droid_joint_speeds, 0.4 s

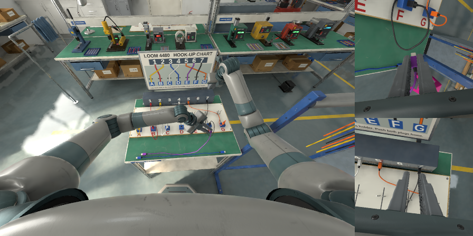R joints 43 19 -24 95 24 -98 22, 762 -230 1062, 50 3 -87, 6 -100 0, 19. L joints 51 14 -82 100 57 -49 108, 493 -198 948, 5 -70 -71, 44 -63 64, 13. Torso joints 879. Base. Head 0 54. Camera 129 -1 1594, 58 0 -82, 0 -100 0

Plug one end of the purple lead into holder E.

[0.00, 0.00, 0.00, 0.00, 0.00, 0.00, 0.00, 0.85, -0.07, 0.10, 0.30, -0.17, 0.29, -0.11, 0.64, 1.00, 0.002, 0.000, 0.000, 0.000, 0.00, 0.00]
